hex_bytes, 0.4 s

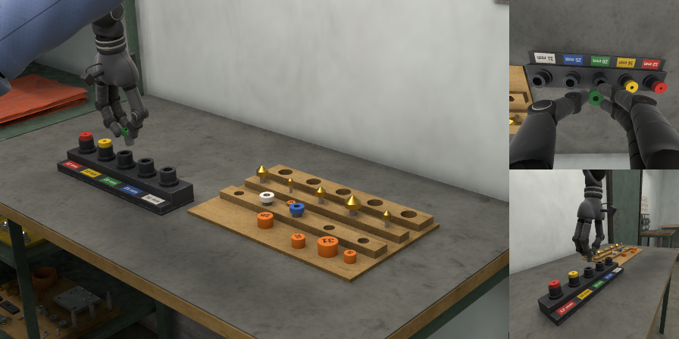R -299 615 1691, 5 99 12, -72 -5 70, 14, tips 0 -19 176, 15 15 177, -15 20 178. Camera 751, -2 39 92, 100 4 0

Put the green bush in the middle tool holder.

8218978828008007FFFFF8008008008008008008007F37F3
